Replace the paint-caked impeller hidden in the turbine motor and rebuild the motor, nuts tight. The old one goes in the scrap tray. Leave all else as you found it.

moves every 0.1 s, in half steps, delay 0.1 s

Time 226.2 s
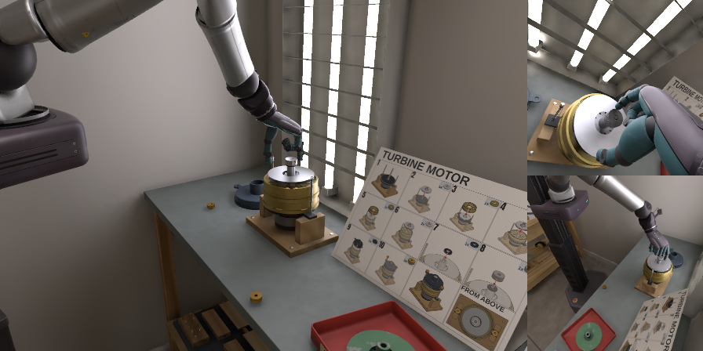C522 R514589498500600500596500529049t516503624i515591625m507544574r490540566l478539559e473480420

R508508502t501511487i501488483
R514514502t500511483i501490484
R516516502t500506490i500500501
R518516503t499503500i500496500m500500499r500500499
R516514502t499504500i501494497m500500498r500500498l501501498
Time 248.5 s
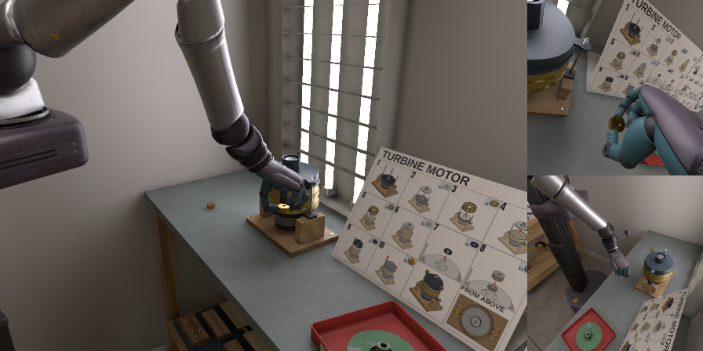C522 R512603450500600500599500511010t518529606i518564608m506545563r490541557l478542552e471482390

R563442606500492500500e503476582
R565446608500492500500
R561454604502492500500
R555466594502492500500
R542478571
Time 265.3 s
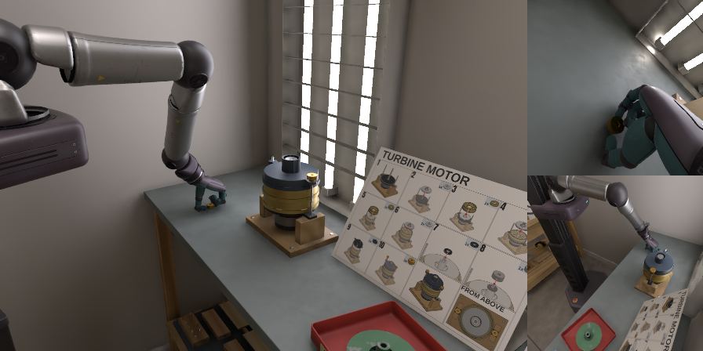C522 R459644538500600500581500559019t516520607i518564608m506543574r490540566l478539560e461525467

Ri501495500
Ri500495500
Ri500495500
Ri500499500
Rt500503499i500498498m500500499r500500499l501500499
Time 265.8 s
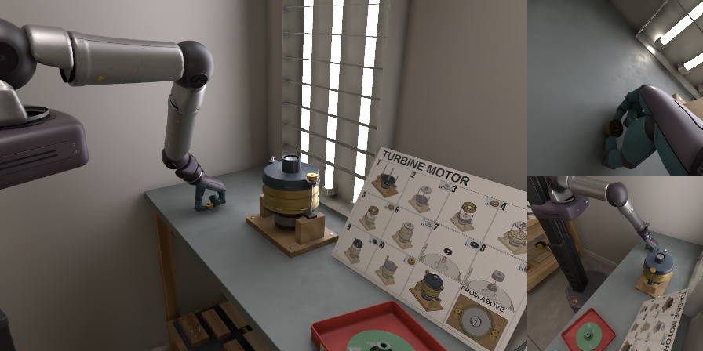C522 R459644538500600500581500559016t516519607i518558608m506543574r490540566l478539560e461525467

Rt501506498i501497497m500500497r500500497l501500498
Rt501507498i501495496l501500497
Rm500500497r500500497
R500486498t500504499i501492497m500500497r500500497l501500497
R500466498m500500497r500500497
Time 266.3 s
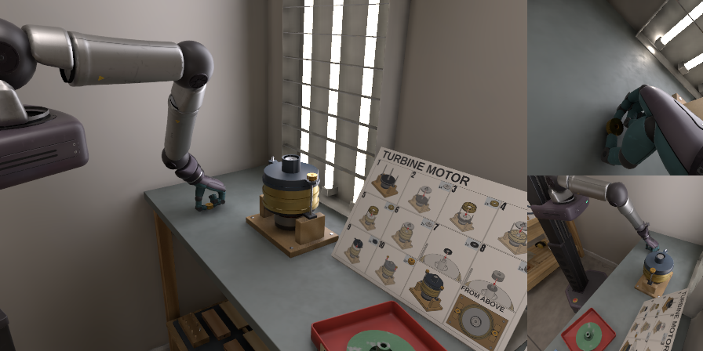C522 R458644537500600500581500559013t517523606i518558608m506544571r490540563l479539557e461525467

R506434496500504500500m500500497r500500497l501500498
R514404492500506500500t499503498m500500497r500500497l500500498
R528384487500508500500e523410471
R543378481500508500500m500500497r500501497l500501498
R559382474500510500500
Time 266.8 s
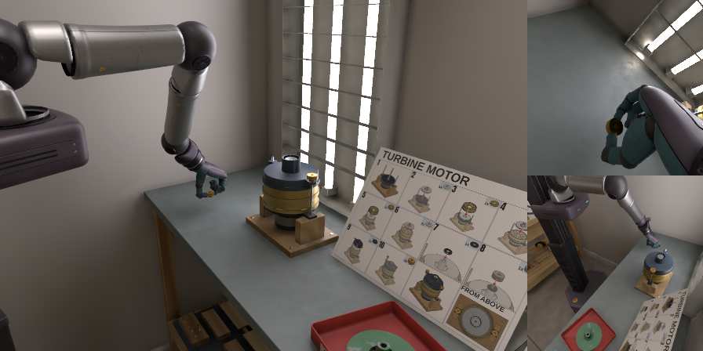C522 R460631537500600500582500557012t517524607i518558609m506544567r491540559l479539554e464513464

R569388468500510500500m500500497
R579396464500510500500m500501498r499501499l500501499e520418439
R589404461498510500500
R597412459498510502500
R601418457500510502500m500501499r500502499l500501499
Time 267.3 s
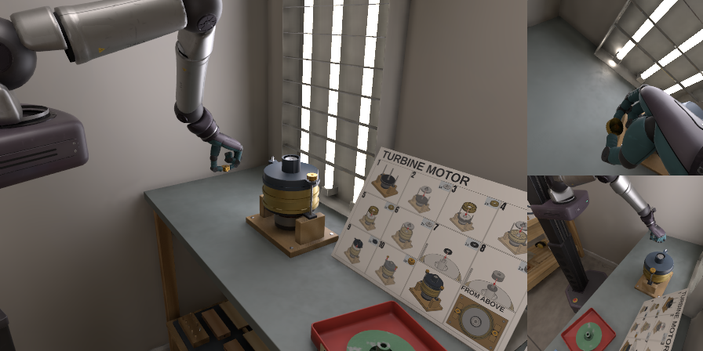C522 R475608531500600500586500551013t517524607i518558609m506544563r490541557l479541552e468495453

R605426455500510500500
R609432453500510500500e510460438
R607444455500510500500
R599456459500508500500
R573472466500506500500
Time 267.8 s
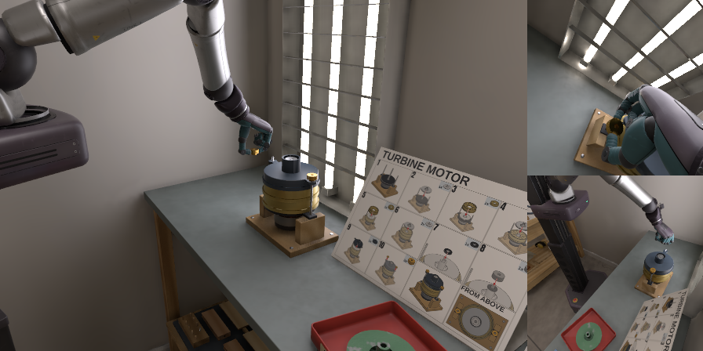C522 R497593522500600500590501544013t517524607i518558609m506545562r490543556l478542551e470484440

R543486479
R516494490
hold
hold
hold
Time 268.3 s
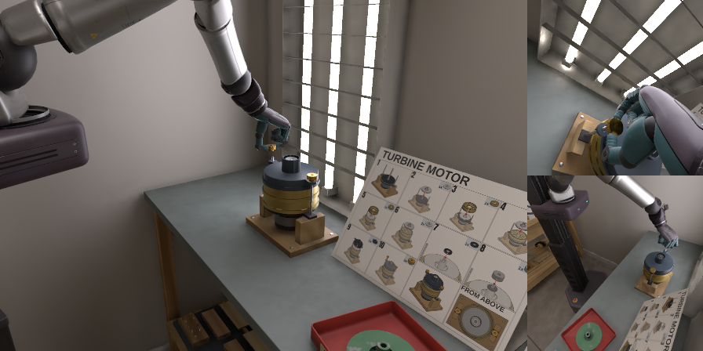C522 R507590518499600500591501542013t517524607i518558609m506545562r490543556l478542551e471482436

hold
hold
R496498500
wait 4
R504508498504500494500
R508518500506500490500
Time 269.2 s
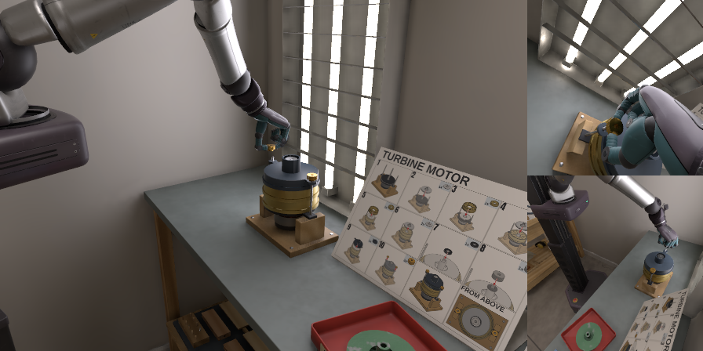C522 R507590518500600500591500542013t517524607i518558609m506545562r490543556l478542551e471482436

R506526500506500490500
R504526500
R500524498t498503499i502491495
R500520498
R498514498
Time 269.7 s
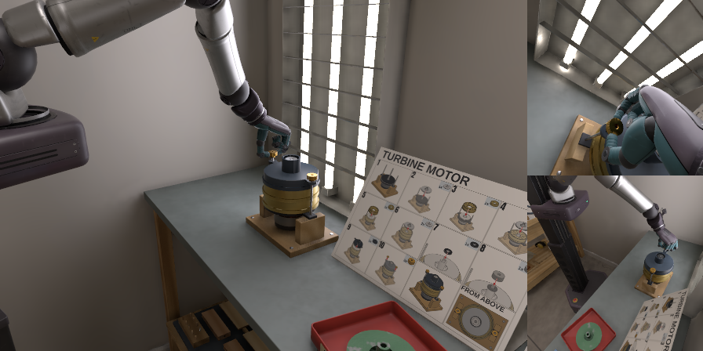C522 R508595518504600503591495542013t516524607i518558609m506545562r490543556l478542551e472486437

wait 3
Rt500502498i501493496
R498496498t500501500i500497499
Rt500499500i500501500
R498494498t499496500i500503500
R498494498t499494501i500504499
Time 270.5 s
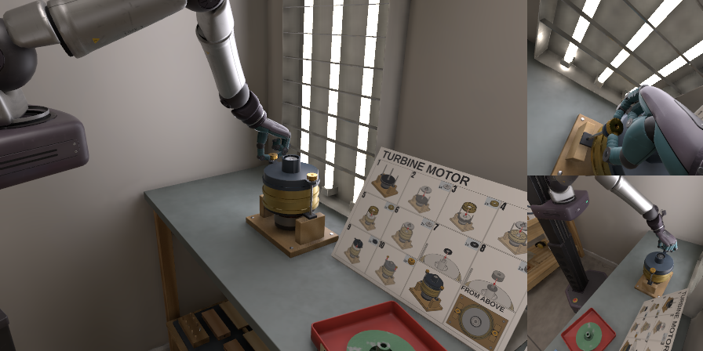C522 R508596518504600503591495542014t515524608i518560609m506545562r490543556l478542551e472487438

R496492498500500502500t498486506i497522499m500499505r500500503l500498504
R492492498t500484513i497529513m500498507r500499504l500499503
R490492496498500502500t501483515i497525516m500499508r500498507l501498506
R488492496498500502500t503493511i499512513m500499507
R488492496498500502500t502499504m500500505r500500503l500500503
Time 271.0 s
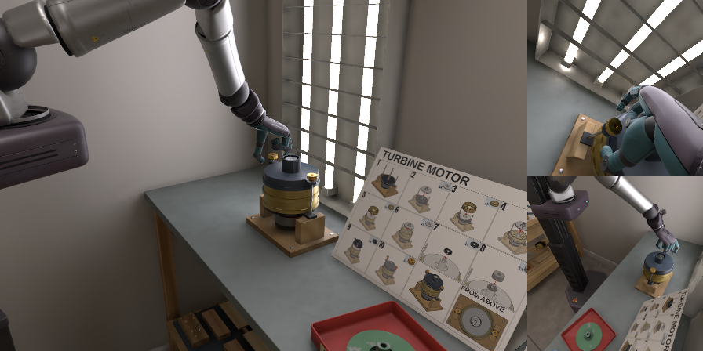C522 R508595518504600503591496542041t514508617i515585617m506544568r490542559l478540554e472486437

R488492496t500502501r500500502l500500502
R488490496498500502500t500501500r500500502l500500502
R488490496t500499500r500499503
R486490496498500504500t499499500
R488492496
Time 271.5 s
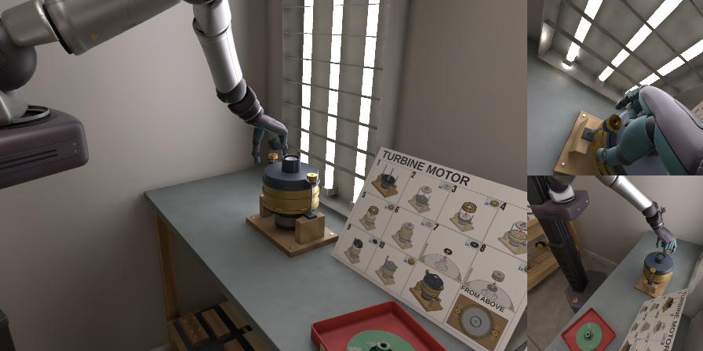C522 R505594517502600501591498542048t516504624i515591626m506544574r490541565l479539559e471484437

R490492496t499500500
R492494496500500502500
R490494496
R484496494500500502500
R478496489e500498494
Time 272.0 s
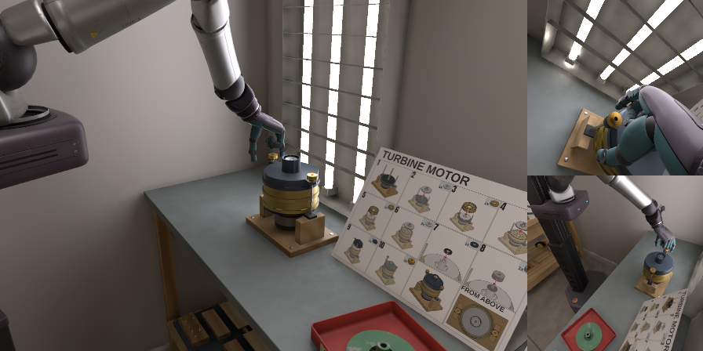C522 R503593517500600500591499542049t515503624i515591626m506544574r490540566l479539559e471482437

R476498487e500496492
R479498483e500494490
R483500475i500499500e500492486
R485500466i500496500e501488480
R481500463i499492501e501490480
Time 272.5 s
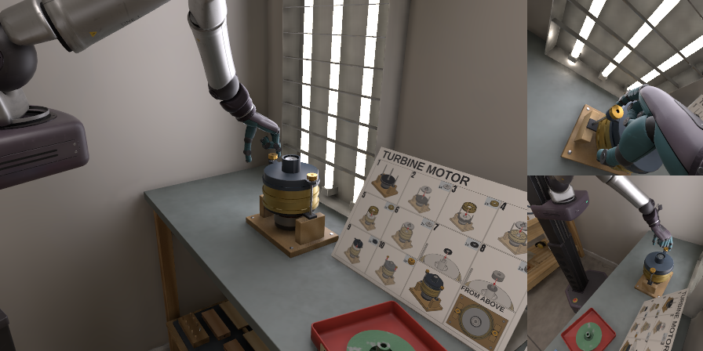C522 R500592515500600500591500542052t515503624i515596625m506544574r490540566l479539559e470481435

R475498469i499488501e500490484
R470498487i500487501
R472500505i502488501
R479500523
R487500534i502498501
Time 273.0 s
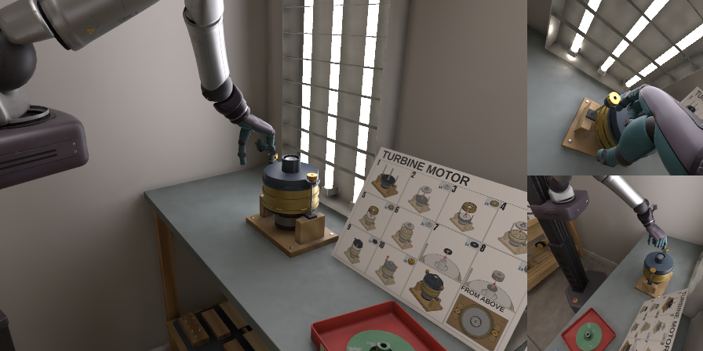C522 R496592510500600500591500541047t515503624i514586625m506544574r490540566l479539559e470479432

R499500540i502502500
R509500536i501506500
R519500527i501509500
R526498511i500511500
R524498491i499511499
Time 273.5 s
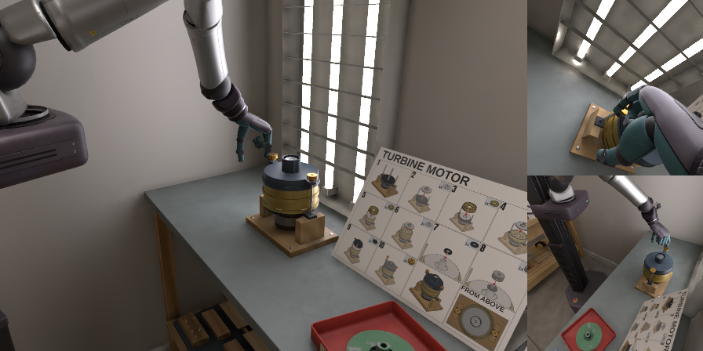C522 R494592517500600500591500542044t515503624i516581626m506544574r490540566l479539559e470481437

R521498473i499510499
R513498460i498507499
R506498452i498504499e505492470
R496500452i496498500e503490472
R483500461i495491501e503494480
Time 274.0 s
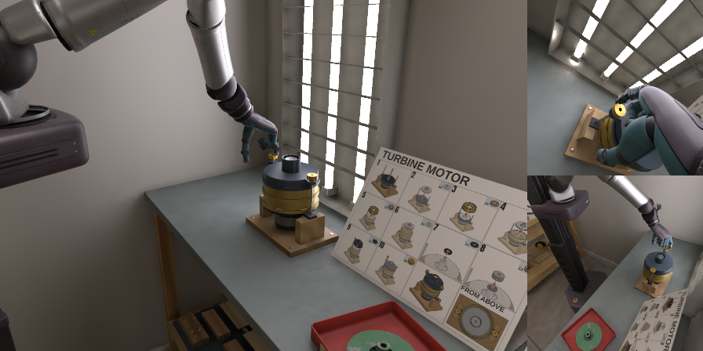C522 R498592514500600500590500543054t515503624i519601624m506544574r490540566l479539559e470480434

R475498481i496487502
R472498503i499486502
R479500523i501489502
R487500536i502493501
R495500544i503497501
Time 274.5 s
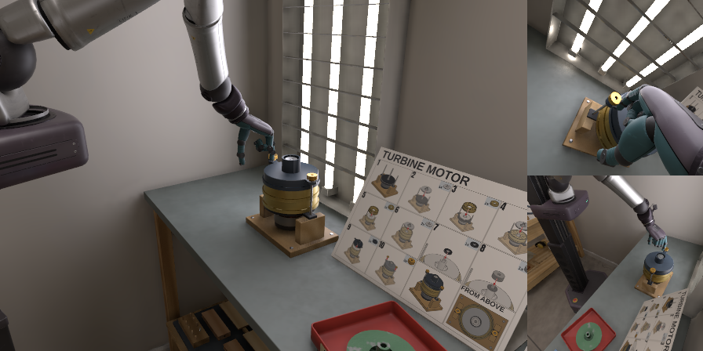C522 R495592510500600500591500541048t515503624i512589625m506544574r490540566l479539559e470479433

R507500542i503503500
R517500529i502509500
R526500511i501511500
R524498491i500510499
R521498473i500510499
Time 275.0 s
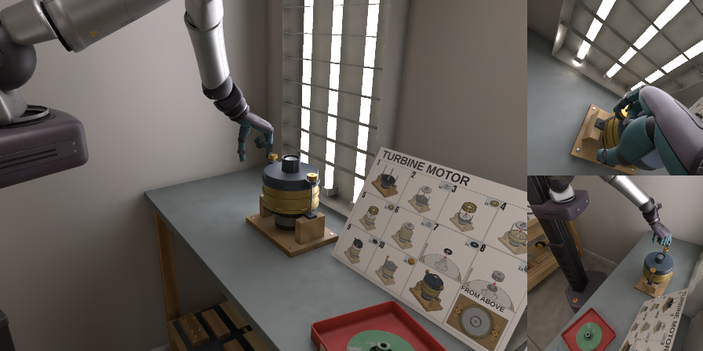C522 R495593518500600500591500542045t515503624i516583626m506544574r490540566l479539559e470481438

R513498460i499509499
R506500452i498506499e505492468
R496500452i497499500e503490472
R485498462i496492501e503494480
R475498481i497487502
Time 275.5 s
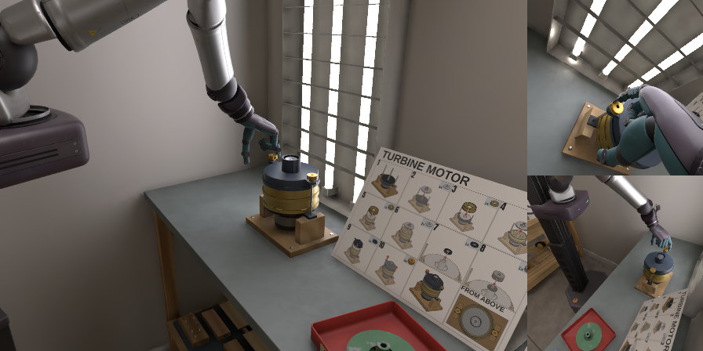C522 R498593512500600500591500542055t515503624i518604623m506544574r490540566l479539559e471480433

R472498501i498485502
R475500521i499486502
R483500536i501488501
R493500544i503492501
R501502550500496502500
